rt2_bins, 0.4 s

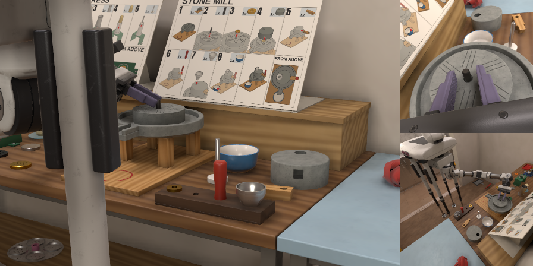R 823 45 154, 12 -89 -45, -99 -13 0, 30. Camera -526 -517 435, 92 30 -24, 31 -95 -1

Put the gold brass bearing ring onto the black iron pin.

0 108 116 158 155 131 126 186
